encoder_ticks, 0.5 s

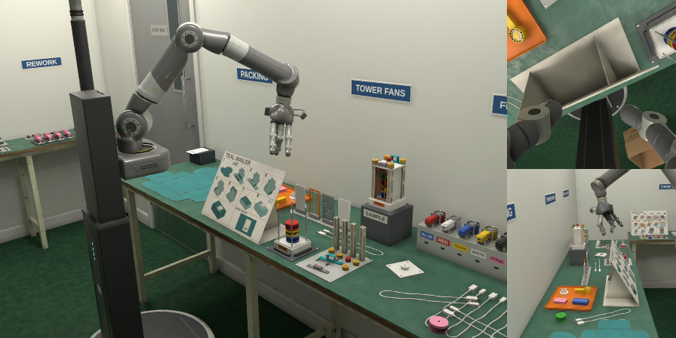R joints 32 31 6 89 -28 84 68, 540 -248 343, -17 9 -98, -45 -89 0, 62, tips 0 -44 176, 30 122 159, 0 42 178, -30 122 159. Torso joints 865. Base. Camera -557 -1863 881, 50 81 -31, 84 -53 -4
2410,2406,2119,3063,1734,3001,2823,62,0,-44,176,30,122,159,0,42,178,-30,122,159,865,0,0,2048

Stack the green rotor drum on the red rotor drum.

2296,2395,2145,3102,1791,2932,3086,62,0,-44,176,30,125,156,0,42,178,-30,125,156,865,0,0,2048
